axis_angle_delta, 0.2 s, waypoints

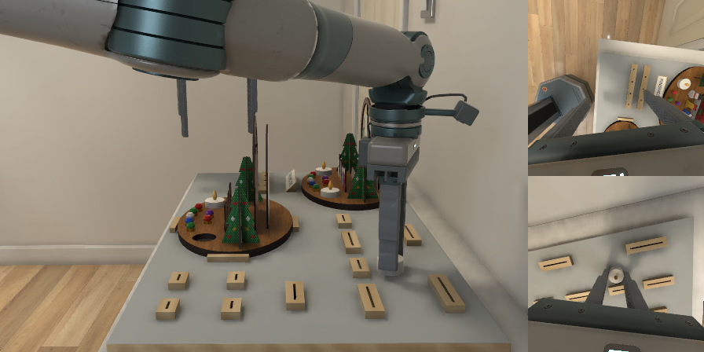R 704 -412 39, 0 0 -100, -70 -71 0, 34. L 649 122 136, 0 0 -100, 98 -17 0, 128. Camera 247 -1041 343, 39 89 -24, 92 -40 -2

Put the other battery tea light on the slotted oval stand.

right position: 0.0 -0.1 0.4; rotation: 0.23 0.97 0.00 0.1; gripper: 3.0
left position: 0.0 0.0 0.0
